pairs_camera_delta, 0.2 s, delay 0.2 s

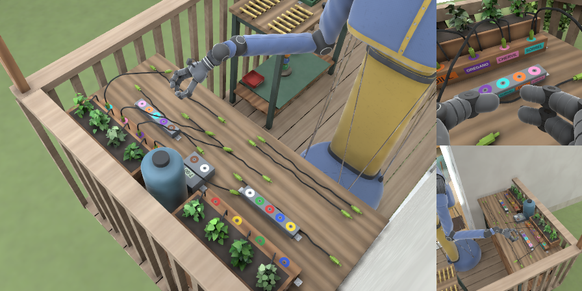R -191 -235 1707, -77 60 22, -34 -67 66, 24, tips 0 -24 159, 15 23 160, -15 22 160. Base. Camera 2195, 0 -58 -81

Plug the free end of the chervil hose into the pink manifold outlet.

position x=+80 y=+58 z=-39 rotation rx=+3.0 ry=+19.3 rz=-2.4 grip=+1 thumb thumb_x=+0 thumb_y=+0 thumb_z=+0 index index_x=+0 index_y=+0 index_z=+0 middle middle_x=+0 middle_y=+0 middle_z=+0 | base forward=+0 left=+0 turn_left=+0.0
